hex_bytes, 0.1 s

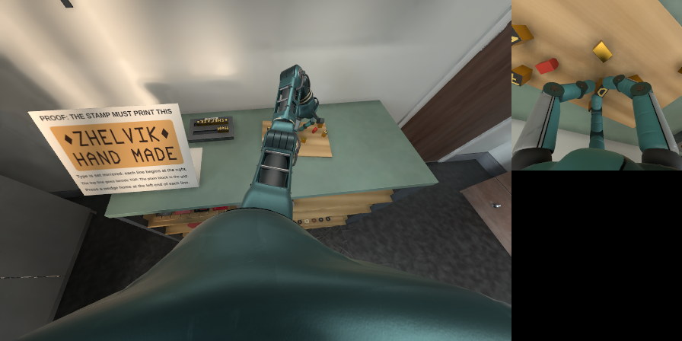R 191 564 546, 0 100 0, -100 0 1, 17, tips 0 -12 149, 17 10 152, -17 10 151. Base. Camera 599, 0 86 51, 100 0 0

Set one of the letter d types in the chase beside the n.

7FF80B7E2800800800FE3800800800800800800800800800800800800
